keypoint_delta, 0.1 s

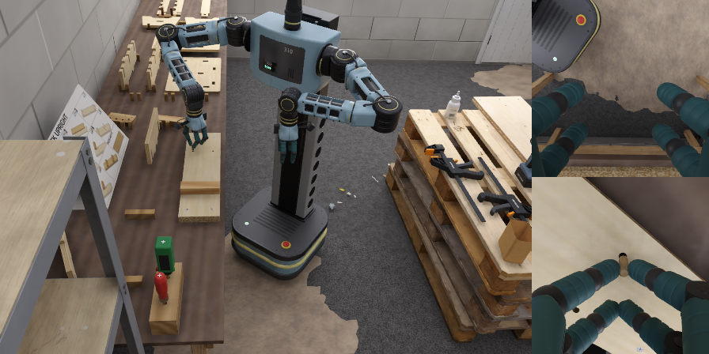R -231 1039 1427, 0 100 0, -69 0 72, 4, tips 19 -7 131, 19 13 131, -19 5 131, -19 -8 131. L 116 945 1250, 2 100 0, 7 0 -100, 54, tips 19 35 131, 19 -35 131, -19 -35 131, -19 35 131. Base. Camera 1105, 3 65 76, 100 -5 0

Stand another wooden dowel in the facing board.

R500502500497501503503501497t500503499i500495499m500496499r500504499 L500500500500500495499500504t500500500i500500500m500500500r500500500 B500500500
